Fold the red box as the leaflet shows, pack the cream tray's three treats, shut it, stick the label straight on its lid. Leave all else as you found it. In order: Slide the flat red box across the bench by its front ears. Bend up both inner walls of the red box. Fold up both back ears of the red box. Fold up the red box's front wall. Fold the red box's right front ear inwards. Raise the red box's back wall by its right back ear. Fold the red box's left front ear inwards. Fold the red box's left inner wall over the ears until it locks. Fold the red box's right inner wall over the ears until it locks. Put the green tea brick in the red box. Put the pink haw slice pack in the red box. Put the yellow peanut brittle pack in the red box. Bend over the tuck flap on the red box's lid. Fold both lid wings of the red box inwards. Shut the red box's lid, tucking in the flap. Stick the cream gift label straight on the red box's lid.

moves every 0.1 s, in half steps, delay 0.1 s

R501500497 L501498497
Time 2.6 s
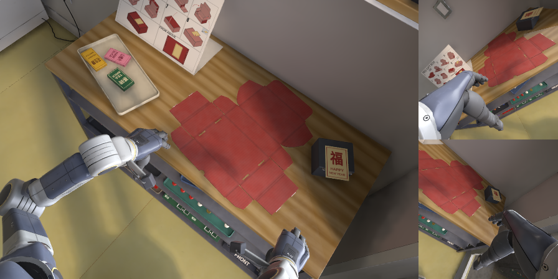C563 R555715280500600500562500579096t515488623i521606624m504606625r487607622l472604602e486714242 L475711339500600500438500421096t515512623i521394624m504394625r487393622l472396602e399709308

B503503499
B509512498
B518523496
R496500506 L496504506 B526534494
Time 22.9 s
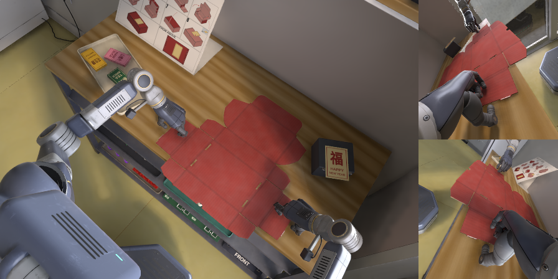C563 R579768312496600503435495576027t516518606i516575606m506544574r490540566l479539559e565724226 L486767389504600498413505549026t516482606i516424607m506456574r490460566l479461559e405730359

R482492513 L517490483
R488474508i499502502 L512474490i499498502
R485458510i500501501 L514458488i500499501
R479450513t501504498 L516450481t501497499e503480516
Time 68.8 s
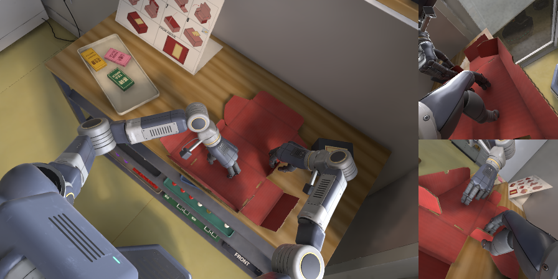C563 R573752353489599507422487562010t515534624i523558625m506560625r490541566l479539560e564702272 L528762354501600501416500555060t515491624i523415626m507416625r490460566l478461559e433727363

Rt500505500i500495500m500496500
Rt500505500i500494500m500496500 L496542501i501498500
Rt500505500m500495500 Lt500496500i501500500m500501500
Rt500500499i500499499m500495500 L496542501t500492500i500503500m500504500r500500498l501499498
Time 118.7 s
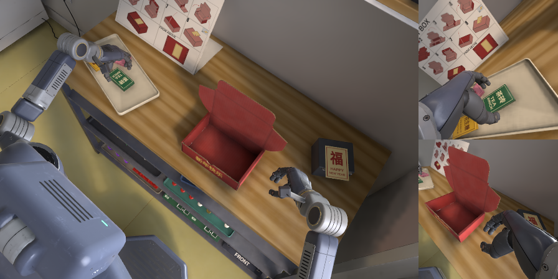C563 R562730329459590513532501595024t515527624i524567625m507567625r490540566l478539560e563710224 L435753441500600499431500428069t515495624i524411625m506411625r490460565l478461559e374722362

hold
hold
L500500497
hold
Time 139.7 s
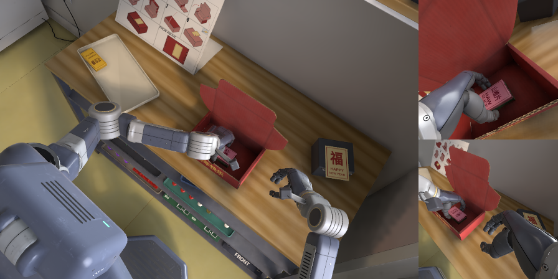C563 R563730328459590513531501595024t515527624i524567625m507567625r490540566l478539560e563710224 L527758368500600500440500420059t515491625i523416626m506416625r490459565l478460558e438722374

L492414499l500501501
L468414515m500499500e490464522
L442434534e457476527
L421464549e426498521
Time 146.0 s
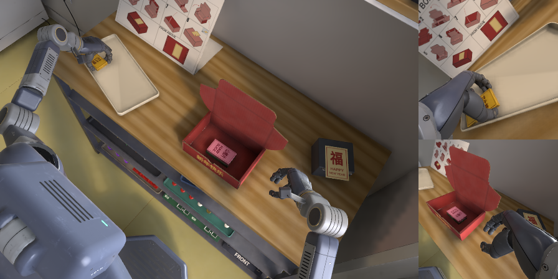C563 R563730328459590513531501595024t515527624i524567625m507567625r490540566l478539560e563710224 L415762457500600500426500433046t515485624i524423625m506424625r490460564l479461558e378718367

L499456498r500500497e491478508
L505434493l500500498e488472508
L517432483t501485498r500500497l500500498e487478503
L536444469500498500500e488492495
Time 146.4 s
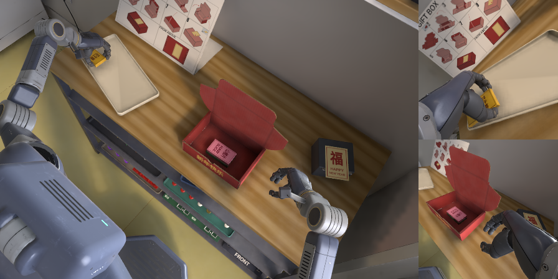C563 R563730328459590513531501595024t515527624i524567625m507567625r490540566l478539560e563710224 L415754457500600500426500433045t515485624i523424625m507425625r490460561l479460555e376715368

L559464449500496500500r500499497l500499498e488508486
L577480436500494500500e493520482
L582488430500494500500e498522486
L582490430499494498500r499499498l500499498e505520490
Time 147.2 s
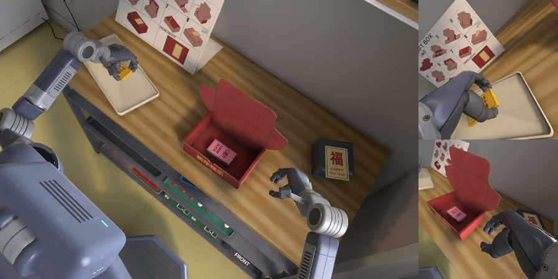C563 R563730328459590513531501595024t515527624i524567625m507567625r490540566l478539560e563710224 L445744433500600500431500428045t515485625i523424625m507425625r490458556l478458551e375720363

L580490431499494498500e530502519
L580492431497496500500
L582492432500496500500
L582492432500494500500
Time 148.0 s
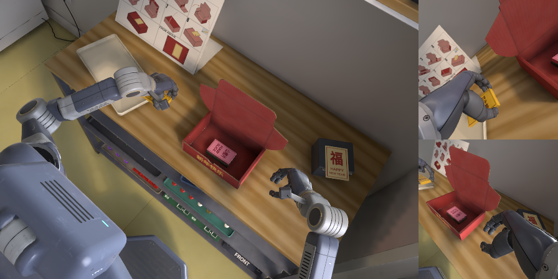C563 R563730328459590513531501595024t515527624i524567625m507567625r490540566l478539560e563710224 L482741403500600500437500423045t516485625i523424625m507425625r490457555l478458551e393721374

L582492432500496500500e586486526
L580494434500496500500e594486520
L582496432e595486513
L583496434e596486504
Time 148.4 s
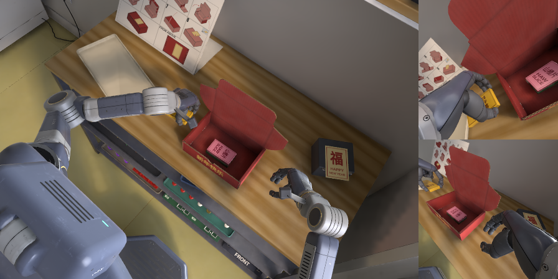C563 R563730328459590513531501595024t515527624i524567625m507567625r490540566l478539560e563710224 L500739388500600500439500420045t516485625i523424625m507425625r490457555l478458551e412718379

L582498435e595486497
L582498435e597484490
L582498435e596482483
L577506439e588484477
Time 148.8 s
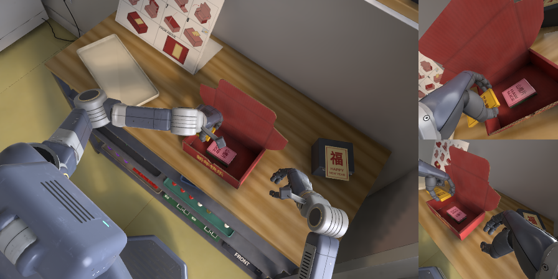C563 R563730328459590513531501595024t515527624i524567625m507567625r490540566l478539560e563710224 L519739374500600500440500420045t516485625i523424625m507425625r490457555l478458551e433715379

L569522449
L548528464
L521516485
hold
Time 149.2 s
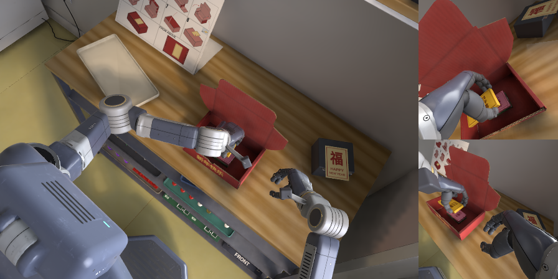C563 R563730328459590513531501595024t515527624i524567625m507567625r490540566l478539560e563710224 L534743363500600500440500420045t516485625i523424625m507425625r490457555l478458551e448713374

L496498501
hold
hold
hold
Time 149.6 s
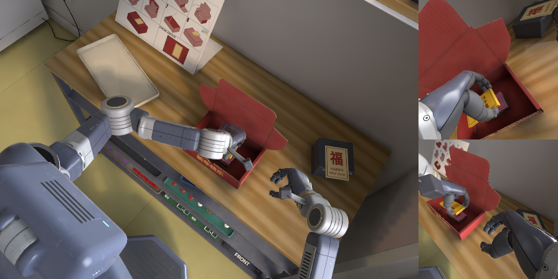C563 R563730328459590513531500595024t515527624i524567625m507567625r490540566l478539560e563710224 L535744363500600500440500420045t516485625i523424625m507425625r490457555l478458551e449713373

L496498501500498500500
hold
hold
hold
L497528500
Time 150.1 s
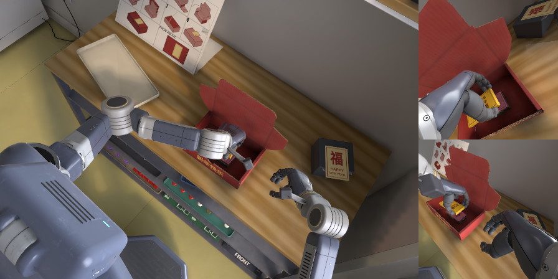C563 R563730328459590513531501595024t515527624i524567625m507567625r490540566l478539560e563710224 L534744363500600500440500420045t516485625i523424625m507425625r490457555l478458551e449713373

L498556501
L498554501
L497536500
L496516498
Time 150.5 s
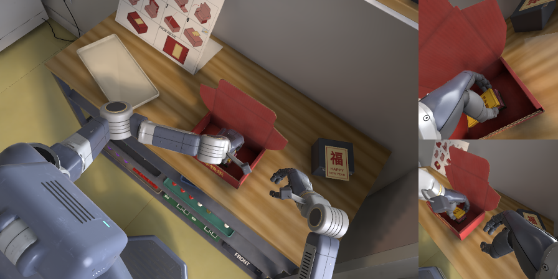C563 R563730328459590513531501595024t515527624i524567625m507567625r490540566l478539560e563710224 L535753363500600500440500420045t516485625i523424625m507425625r490457555l478458551e447718372

L497504500
Lt500485498i500508499m499507499
hold
Lt500488498i500506499m500505499
Lt500496500i500502500m500502500
Lt500501500i500499500m501499500
Lt500502500i499498500m500498500
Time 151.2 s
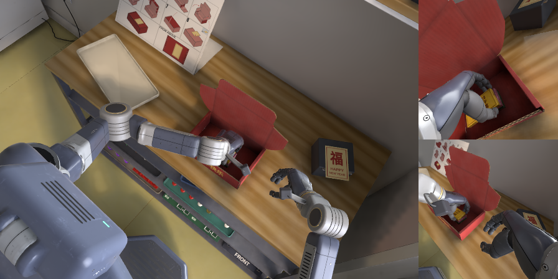C563 R563730328459590513531501595024t515527624i524567625m507567625r490540566l478539560e563710224 L535755363500600500440500420047t515486625i524423626m506425626r490457555l478458551e447719371

Lt500503500i499496500m500496500
Lt500504500i500496500m500496500
Lt500505500i500495500m500493500r500502504l500502504
Lt500503500l500501503
Lt500501500r500502507l501502506
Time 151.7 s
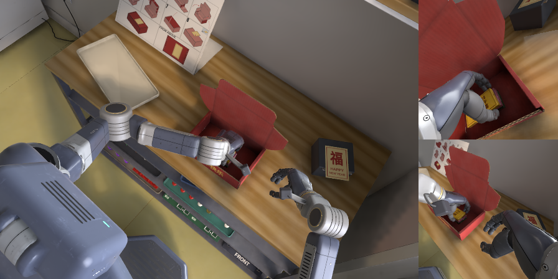C563 R563730328459590513531501595024t515527624i524567625m507567625r490540566l478539560e563710224 L535755363500600500440500420056t515490625i523418626m507420626r490457556l478459551e447719371

Ll500501503
Lr500500503l500500503
Lr500500502l500500502
Lr500500502
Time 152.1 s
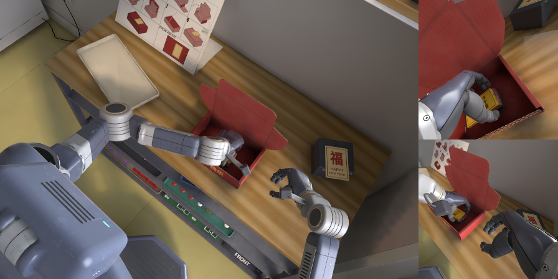C563 R563730328459590513531500595024t515527624i524567625m507567625r490540566l478539560e563710224 L535755363500600500440500420060t515491625i523416626m507416626r490459563l478460557e447719371

Lr500500502
Lr500500502l501500501
R497494503 L497490500t500496500i500504500m500504500r500501502l501501502e501490504
R496478514 L494452500t500489500i500512500m500512500e508472512
R495460528 L489412502t500489500m500512500l500500501e512458516
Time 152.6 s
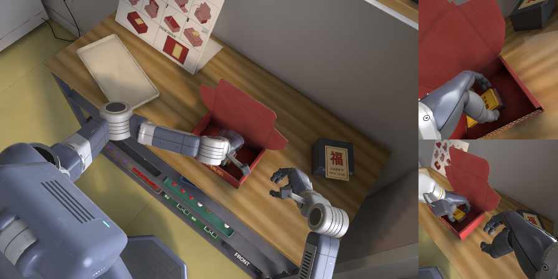C563 R563729329459590513532501595024t515527624i524567625m507567625r490540566l478539560e563710224 L534753363500600500440500420056t515489625i523418626m507418626r490460566l479461559e447718372

R493450535 L475398517t500489500i500512500m500513500e500458521
R493448535 L459406532t500490500i500506500m500506500e481462527
R493448535 L445416547t500497500i500505500m500505500
R493448535 L439422555t500496500
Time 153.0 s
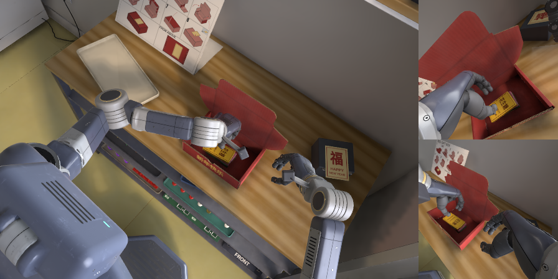C563 R562719336459590513531501595024t515527624i524567625m507567625r490540566l478539560e567703231 L528732368500600500440500420029t515476625i523432626m507432626r490460566l479461560e446710376

R493450535 L438426556t500497499i500503499m500503499r500500499l500500499
R493450535 L438428556t500492498i500504499m500504498r500500498l500500498
R495452534 L438428556t500499500i501500500m500499500r500499500l501500500e453466522
R497454537 L439426558m500498500e450460522
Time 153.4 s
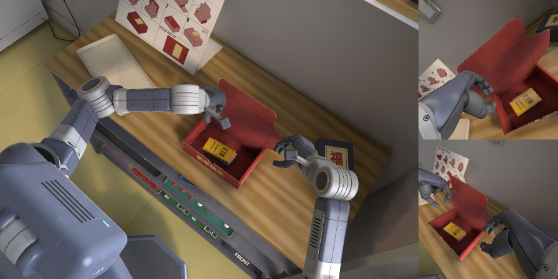C563 R561708344459590513531501595024t515527624i524567625m507567625r490540566l478539560e570696240 L515716381500600500440500420020t516471624i523436625m507436624r490460565l478461559e436704382

R500462534504506505500 L447426558m500498501r500500501l500500501
R503470531506510510500 L460430558496500495500i500499500
R506476529509514516500 L481450545485500479500
R508480528513518521500e499504508 L497470534473500462500
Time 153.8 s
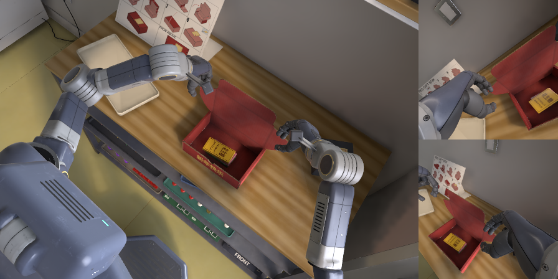C563 R562700352455587518536500593024t515527624i524567625m507567625r490540566l478539560e571691247 L505701393504600497440500420024t515473625i524434625m507433625r490460566l478461560e427697386

R509486526513520521500e498512504 L508484528465500456500
R509488526511518522500e498514510 L515486527465500456500
R508488528511518522500 L521488524467498455500
R511488528513520521500 L524490524467498455500
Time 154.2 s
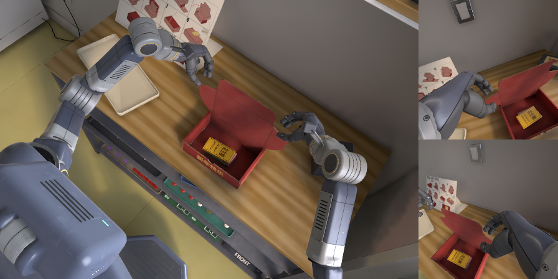C563 R564697359444577532549499587024t515527624i524567625m507567625r490540566l478539560e570693249 L509697399535590473440499420024t515473625i524433625m507434625r490460566l478461560e422706384

R509490529513518521500 L525492523467500455500
R507490526511516519500 L524492522469500458500
R505494515506512513500 L515496514481498474500
hold
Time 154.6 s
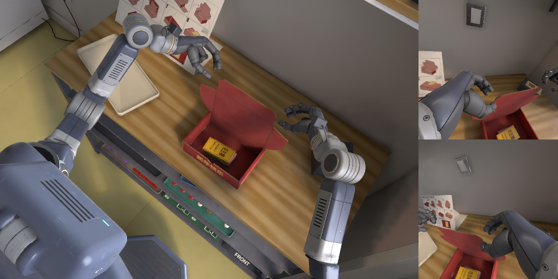C563 R566694365439565545560501580024t515527624i524567625m507567625r490540566l478539560e570696251 L515694403560566454440499420024t515473625i524433625m507434625r490460566l478461560e423718379

L499498496499500498500
R497498497
hold
hold
hold
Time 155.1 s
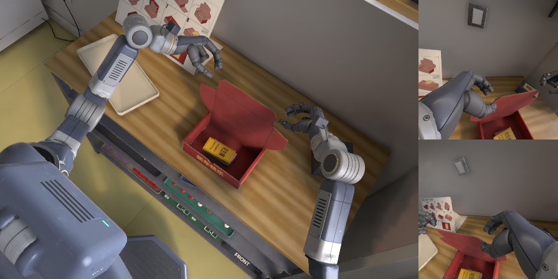C563 R566694366439564546561501579024t515527624i524567625m507567625r490540566l478539560e570697251 L516694403561564453440498420024t515473625i524433625m507434625r490460566l478461560e423719378

hold
L499498496
hold
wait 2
R482514510t500501500 L515516487t500498500m500501500e502508496
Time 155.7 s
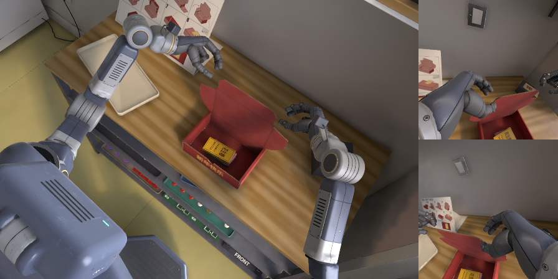C563 R566694366439564546561501580024t515527624i524567625m507567625r490540566l478539560e570697251 L516694403561564453440498420024t515473625i524433625m507434625r490460566l478461560e423719378

R467530520502500499500t501509498i500496499m500496499r500500499l501500499 L529532475t500490498i499504499m500504499r500500499l501500499e506518489
R461536525t500503500i500497500m500497500r499500500l501500500 L533536471t500496500i500503500m500503500r499500500l501500500e511522485
R466532522t501507498i500497499m500496499r500500499l500500499 L530530474502500499500t500493498i499503499m500503499r500500499
R479518513t501516495i499492498m499492497r500500497l500500498 L517518483t501486495i499507498m499507497r500500497l500500498
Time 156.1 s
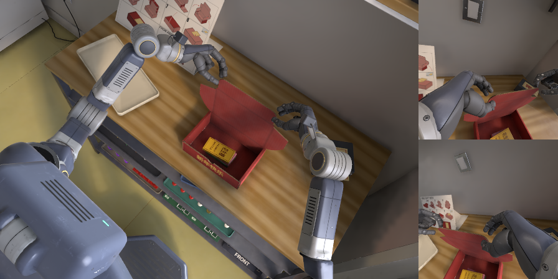C563 R561699369439564546561500580016t516533623i524564625m507564625r490540566l479539559e569699253 L521700399561564453440498420016t515467624i523436625m507436625r490460566l479461559e424722376

R491506502t500501500i500499500m500499500r500500501l500501500 Lt500499500i500500501m500501500r501500500l500501500
Rt500506498i499496499m500496499r500500499l500500499 L497498497t500495499i500502500m500503499r500500499l500500499
Rt499492503i500503502m500502502r500500502l500500501 Lt499510503i501498501m500497502r500500502l500500501
Rt499496502i501500501m500499501l500500501 Lt499503502i501503500m500502501
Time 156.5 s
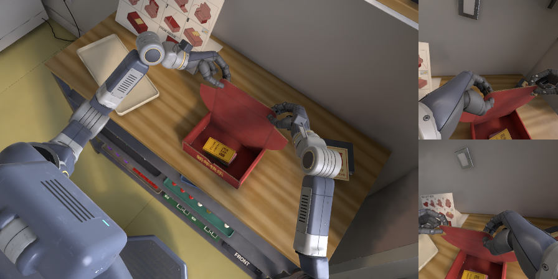C563 R558702371439564546561500580007t516539622i523560624m506560624r490540565l479539559e568701254 L524702397561564453440499420008t516462622i523438625m506440624r491460565l479461559e425724375

Rt499497503i501499502m500498502 Lt500501502l500500501
Rt500501501i501496500m500496500 Lt500497501i500503501m500504501
R499498498t500504500i500495500m500495500 Lt500495500i500504500m500504500
Rt500505500i500493500m500495500 Lt500495500i500505500m500505500
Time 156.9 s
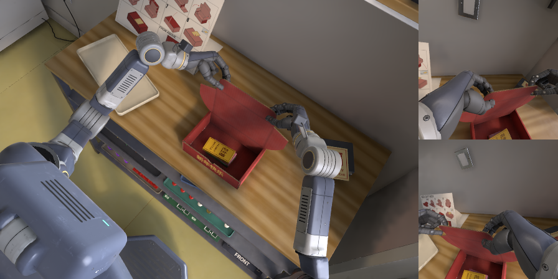C563 R558702371439564546561500580008t515536624i524559626m506558625r490540566l478539559e568701254 L524702397561564453440499420007t515464625i524441625m506441625r490460566l479461559e425724375

Rm500495500 Lt500495500i500506500m500505500
Rt500504500i500494499m500498500 Lt500496500i500505500m500503500
Rt501511496i498494497m500495497r500500499l501500499 Lt500493498i499503499m500503499
Rt503524489i497489495m499489494r500500497l501500497 Lt502479491i497508496m499508495r500499498l500500498
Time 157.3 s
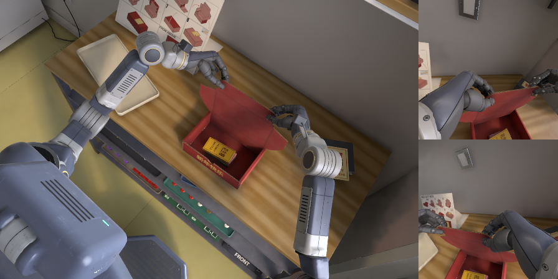C563 R558702371439564546561500580000t515538625i524554626m506554626r490540566l478539559e569701254 L523702397561564453440499420000t515461625i524446626m506445626r490460566l479461559e425724375

Rt505534481i495485492m498485490 Lt504468483i496513493m499514491r500500497l501500497
Rt505532483m498485491r500500497 Lt505466481i496516492m499516490
Ri497482492m498483491r500500497l500500498 Li496517492m498517490r500500497l501499497
Rt505532483l500500498 Lt504468483r500500497
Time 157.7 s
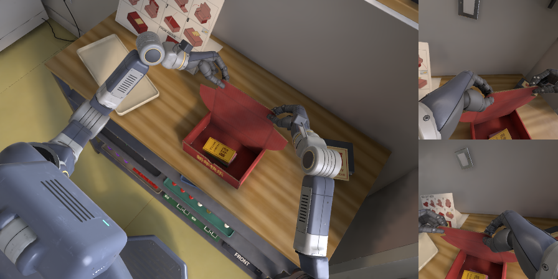C563 R558702371439564546561500580000t515541624i519553625m508553624r490540563l479539557e568701254 L524702397561564453440499420000t515458624i523446625m508446625r490460564l479461557e425724375

Rr500500497l500501498 Ll501499498
Rr500500497l501501498 Li503518492r500500497l500500498
R500502497503500497500 L497502503502500499500
R499504493517500486500r500501497l500501498 L493504498518500487500r500500497l500500498
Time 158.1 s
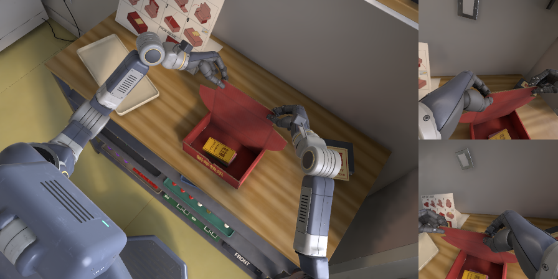C563 R558702371439564546560500580000t514541624i519553625m504552625r490540560l479540554e568701254 L524702397561564453440499420000t513458624i518446625m505446625r491460560l479460554e425724375

R494506487533500474500e490548461 L489504491536498474500
R491508484541500468500 L488506486542498469500
R490512482542500466500t504532483i500481491m500486491r499501499l500501498 L487508485544500468500t504468483r499499499l500499499
R488514484542500466500 L487512485545500467500
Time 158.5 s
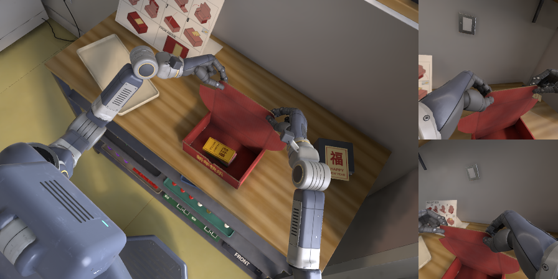C563 R557702370449562560558474577000t515541624i519554626m504552625r490541557l479541552e566710247 L523702396571562467442526423000t515458624i521445625m505447625r491460558l479460552e421734368

R488518484542500466500e459576464 L487516485544500468500
R484518485539500469500t500531483i496482491m497485491r500501499e458566470 L487518485539500472500t502469483m500515492r500499499l500499499
R485518486536500472500 L488520486536500474500
R487524488533500474500 L490524488533500474500
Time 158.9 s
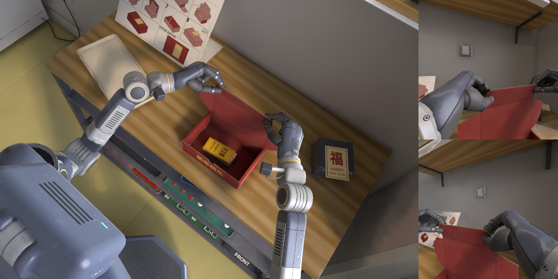C563 R555703367463551578548438563000t518542623i523555626m508552625r490542556l478542551e558725239 L520703393585551485452561437000t516456624i521443626m505447625r490459557l478459552e416747353

R491532489529500478500t500528485i501477489r500501500e408600513 L491532489530500477500t500471484i498523489r500498499
R492538491526500478500e383608532 L491538489528500481500
R493546492526500478500e378590536 L492546491527500482500t500473485
R493544492526500481500i496482492m498483490 L495544494524500482500t500472485i496520491m502517490
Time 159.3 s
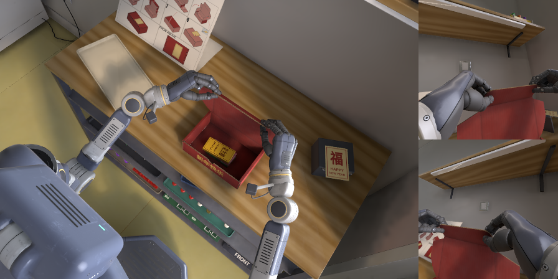C563 R552706364471537588535418546000t516543623i523555626m507553625r490543556l478542550e541744241 L518707389593537495466582454000t515456623i523444626m503445626r490457556l478458551e413754339

R496530495516500488500t500531484i496487494m498482489 L496530498514500488500t502470484i497516493m502519489
L497516500505500496500i496512495
Rt503531484i499485493m498480489 Lt502467483i493509496
Ri498486494 Li494511495
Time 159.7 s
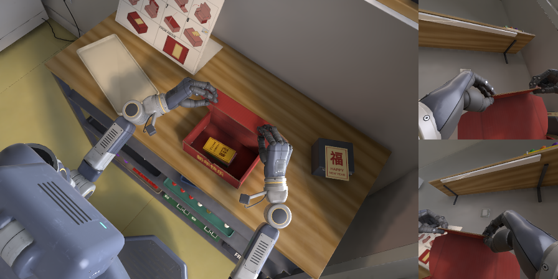C563 R551711363474527592526410534000t513541624i522552625m506555626r490543556l478542550e527752245 L517711389596528500474590464000t515458624i526448624m507444626r490457556l478458551e414756332

R503508500t502524489i500489495m499485492 L500506500t501475489i497510496m498516492
R500506497500502497500t501509497i503495498m500495498 L497504497502500499500t500492497i500504499m499506498
R496504493505500496500t500499500i501500500m499501500 L493504492506500498500t501501500i501500500m501500500
R495512491506500495500t499498500i500502500m499502500 L495512494506500498500t501502500i501498500m502498500
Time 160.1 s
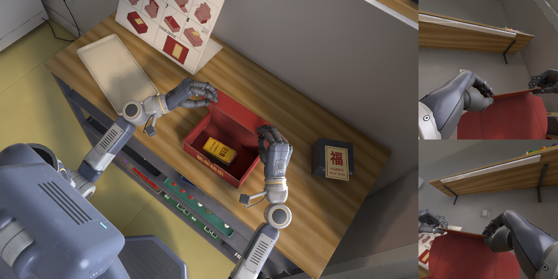C563 R551711362474527593526409534000t513540624i522552625m507555625r490543556l478542550e526752245 L517711388596527500475590465000t513458624i524447625m504443626r490457556l478458551e414756331

R496522495506500495500t499497500i500503500m499503500 L498522494505500496500t501503500i501497500m501497500
R497528497506500495500t500496500i500504500m500504500 L499528496506502495500t500504499i501496499m500496499
R499530498506500495500t501488500i500513500m500511499r500498503l500498504 L500530497506502495500t500513500i501487500m500490499r500502504l500502504
R503530503505500496500t502487500i501514500m500512498r500497504l500499503 L503530500505500496500t500514500i500487500m500488498r500501503l500501503
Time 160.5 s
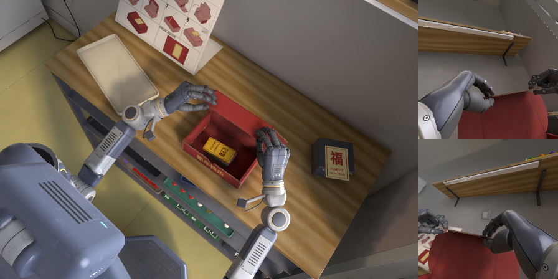C563 R550714361475523594522407529006t513537624i522556625m506561626r490543556l478542550e521754245 L516715387597524502478593470006t515462624i525443625m507437626r490457556l478458551e415757327

R502528506503500497500i501510500m500510498r500499505l501498506 L504528502505500496500i499490501m499491498r500502507l501502506
R505528506502500499500r500499503l500499502 L507526505m499497498r500500504
R505526509i501501500m500499499l501498503 L507526508i499499500m499502499r500500504l500500503
R508522512m500495500r500500502l501499503 L509522511i499500499m499505499r500500502l500500502
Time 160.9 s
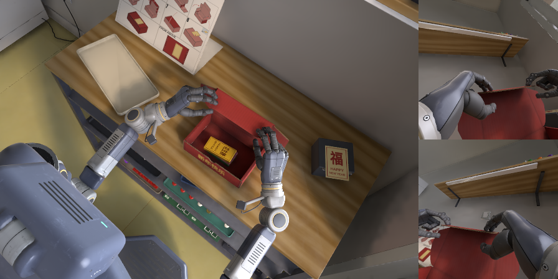C563 R551720362476521595520406526034t514525624i523570626m507578625r490541561l479540556e519755247 L517720388598520502481594473034t514475624i525430626m507421625r490459562l479461556e415757326

R509518513m499492499r500500502 L510518512i499500500m499509499r500500502l500500502
R506512510m499490499r500500502l500500502 L509512508m499511499
R501502502m499489499r500500502 L503504500497500503500m499512498r500501501
R491482487494500505500m499490499r500500502l500500501 L491484487492500507500m500511499r500501501
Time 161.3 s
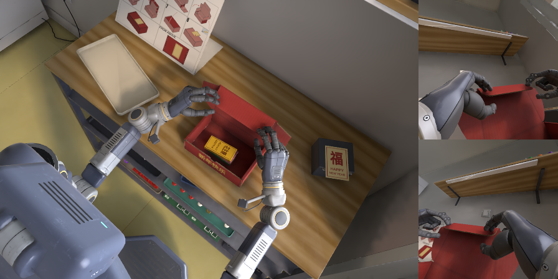C563 R553723364475521595520406526034t514524624i524570625m507576625r490540564l479539558e521754248 L518723390598520502481594473034t514476624i523430626m506423625r490459565l478461559e416757328

R482462476487500509500r500500502 L482464476488500510500
R483456477484500512500m500495499e513496473 L483456477485500513500m500507499r500500501e484500500
R490460488482500513500m500498499 L492460488482500513500m500504499e484496519
R501464502486500512500m500501500 L503464503485500510500
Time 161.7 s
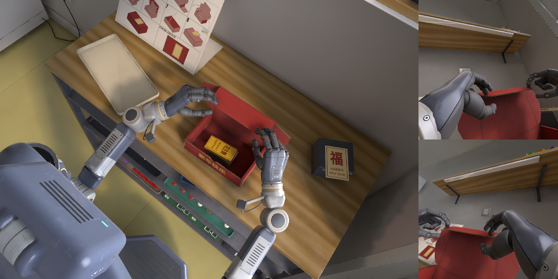C563 R550717361474527593525409533029t514524624i524570625m506567624r490540566l479539559e521754244 L516717387596527500475591466029t514476624i523430626m506432625r490460566l479461559e414757326

R509464508488500510500m500503501 L505464512487500509500m499500500
R516460491484500512500 L486460515484500512500m500499500
R521456469479500515500m500502501 L464456513479500515500m500497501
R529460454474500522500e573448453 L449462515473502521500
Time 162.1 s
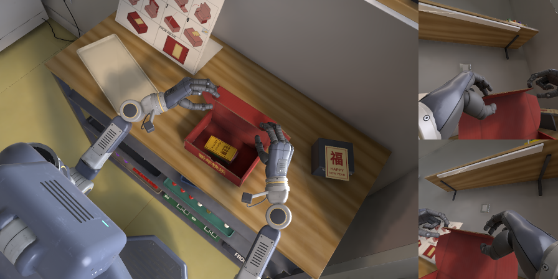C563 R552710361472536589532416544030t514524624i524570625m506568625r490540566l479539559e532749241 L515710389594535497467584456028t514476624i523430626m506434624r490459566l479461559e412755334

R537474455467500526500e574438455 L446474523467500526500
R544496475462500530500 L462494535461498528500m500499501
R546512498461500531500 L482510544459500530500
R545518509461500531500 L495520549459500530500m500499500
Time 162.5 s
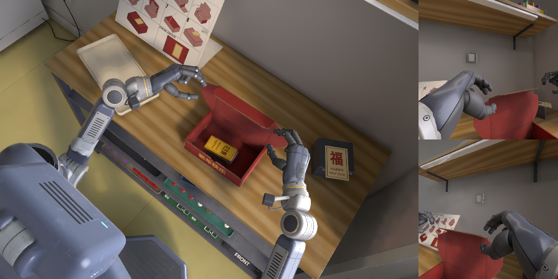C563 R560705352464550579546436561030t514524624i524570625m506569625r490540566l479539559e547737232 L505705393586550487454564438030t514476624i523430626m506431625r490459566l479461559e408750346

R546520511461500531500 L498522549459500530500
R545522509459500530500e552430521 L497522545461500528500
R545520509461500528500e548430528 L497522545461500528500
R546522511461500528500e540434537 L496522548462500530500
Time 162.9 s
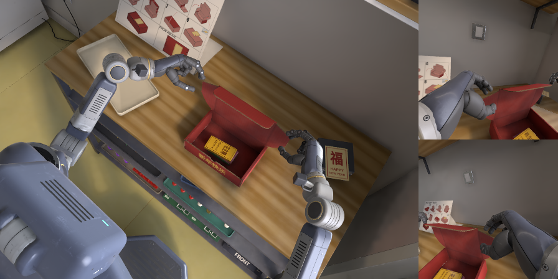C563 R570710354451561562557469576030t514524624i524570625m506569625r490540566l479539559e559723236 L504710404573561469443530424030t514475624i523430626m506430625r490459566l479461559e407740361

R543522510465500527500 L497520545464500528500
R526512506477502517500 L497512527477500517500
hold
hold
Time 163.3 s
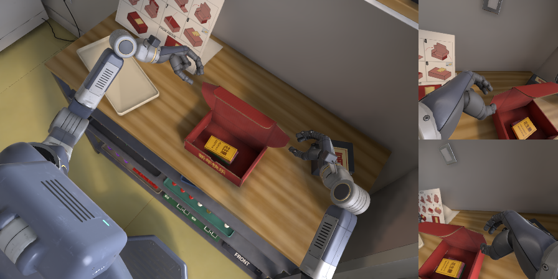C563 R578715356439564546560500580030t514524624i524570625m506569625r490540566l479539559e566712243 L503715412561564453440499420030t514475624i523430626m506430625r490459566l479461559e409729372

hold
hold
hold
L501502502
